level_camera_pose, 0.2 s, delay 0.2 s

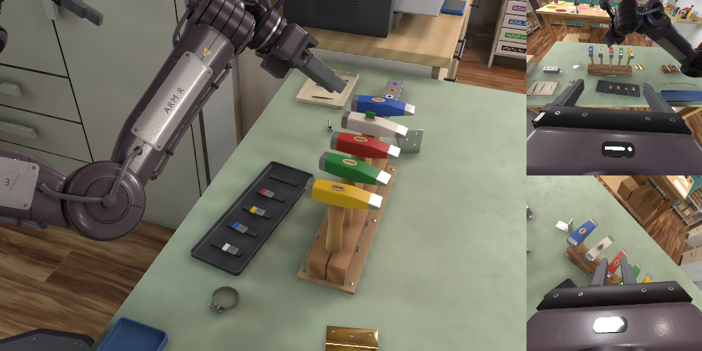R 99 453 770, 77 63 -9, 29 -47 -84, 22. L -257 370 915, 83 38 -42, -45 0 -89, 110. Camera 716, -2 64 77, 100 3 0
R525613443577563491529453416022 L436593479583538458455500411110

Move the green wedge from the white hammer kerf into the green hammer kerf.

R528616449569569480492480402022
